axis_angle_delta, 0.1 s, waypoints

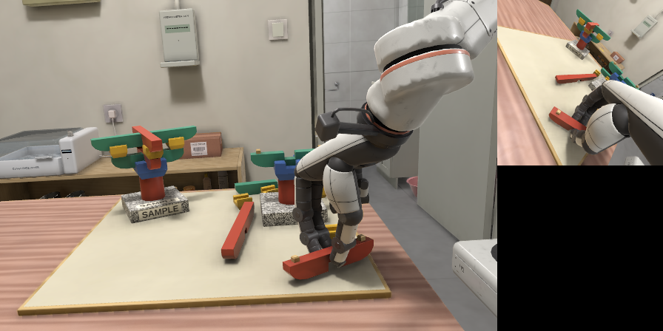R 508 197 45, 0 0 -100, 45 -89 0, 14, tips 22 48 176, 34 84 178, 9 84 178, -14 57 89, -30 57 80. Base. Camera 611 768 324, 1 -97 -25, -100 1 -6

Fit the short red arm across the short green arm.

position: 0.5 -3.8 4.8; rotation: -0.01 0.01 1.00 10.1; gripper: 0.0; thumb: 0.2 1.7 -0.6; index: -0.1 -0.9 -0.3; middle: -0.1 -0.9 -0.4; ring: 0.0 0.1 -0.6; little: 0.0 0.1 -0.4
base: 0.0 0.0 0.0
